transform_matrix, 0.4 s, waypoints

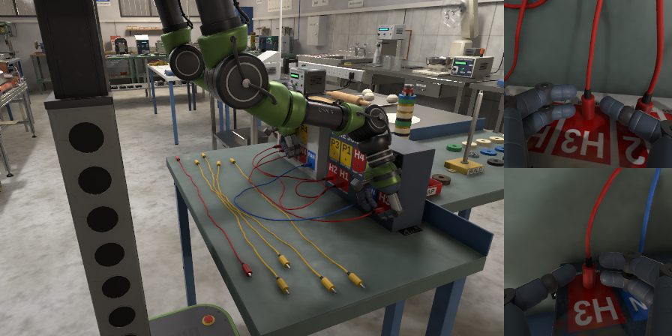R 518 -260 842, 12 15 -98, -9 99 14, 24, tips 0 -21 130, 12 20 130, -12 20 131. L 520 201 842, 14 -16 -98, 11 98 -14, 24, tips 0 21 130, 12 -20 131, -12 -20 131. Base. Camera -60 -850 1280, 35 86 -37, 92 -38 -1
right matrix: -0.989 -0.089 0.120 0.518 -0.071 0.986 0.153 -0.260 -0.132 0.143 -0.981 0.842; gripper: 0.024; thumb: 0.000 -0.021 0.130; index: 0.012 0.020 0.130; middle: -0.012 0.020 0.131
left matrix: -0.984 0.108 0.140 0.520 0.086 0.984 -0.156 0.201 -0.154 -0.142 -0.978 0.842; gripper: 0.024; thumb: 0.000 0.021 0.130; index: 0.012 -0.020 0.131; middle: -0.012 -0.020 0.131
base: 0.000 0.000 0.000

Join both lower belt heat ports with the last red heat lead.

right matrix: -0.989 -0.085 0.121 0.513 -0.066 0.986 0.153 -0.260 -0.132 0.143 -0.981 0.847; index: 0.012 0.021 0.131
left matrix: -0.985 0.100 0.141 0.514 0.078 0.985 -0.155 0.203 -0.154 -0.141 -0.978 0.847; index: 0.012 -0.021 0.131; middle: -0.012 -0.021 0.131
